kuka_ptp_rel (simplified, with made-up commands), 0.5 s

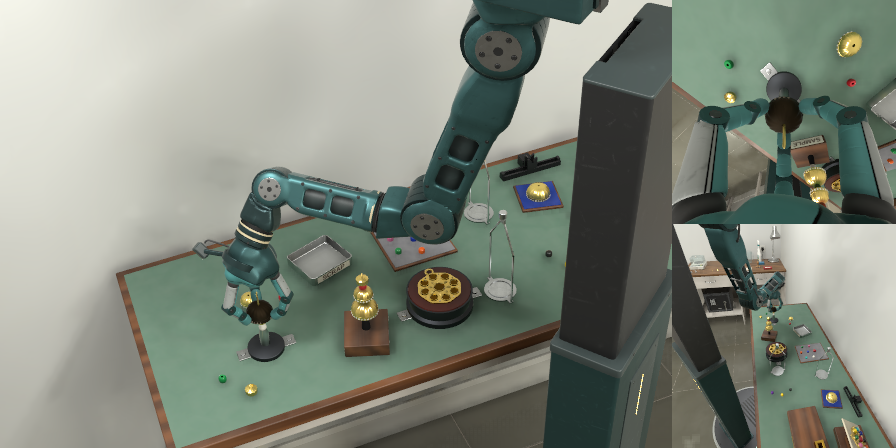R joints -18 12 86 34 -77 120, 448 179 921, 0 0 -100, -24 -97 0, 42, tips 0 -29 152, 25 15 152, -26 15 152. Torso joints 842. Base. Camera -451 1084 2179, 47 -60 -65, -82 -56 -8

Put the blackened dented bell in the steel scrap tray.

PTP_REL {A1 -0.04, A2 0.93, A3 8.33, A4 -0.82, A5 -7.69, A6 5.23}
GRIP(27.0)
